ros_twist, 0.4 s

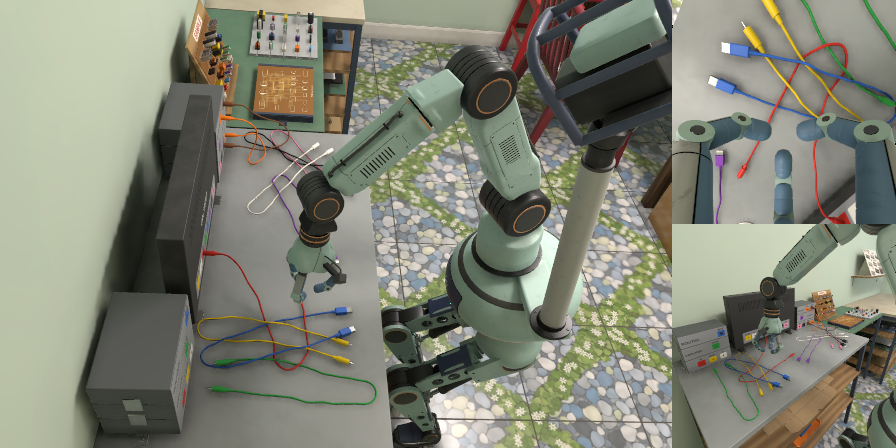R 420 176 103, 4 12 -99, 99 8 5, 28, tips 0 -22 133, 19 11 133, -19 11 133. Base. Camera 481 932 1123, -9 -68 -73, -100 4 9

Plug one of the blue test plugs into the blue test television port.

twist: {linear: {x: -0.073, y: 0.050, z: -0.024}, angular: {x: -0.25, y: 0.34, z: 0.58}}
gripper: {position: 0.028}
thumb: {thumb_x: 0.000, thumb_y: 0.000, thumb_z: 0.000}
index: {index_x: 0.000, index_y: 0.000, index_z: 0.000}
middle: {middle_x: 0.000, middle_y: 0.000, middle_z: 0.000}
cmd_vel: {linear: {x: 0.000, y: 0.000}, angular: {z: 0.000}}
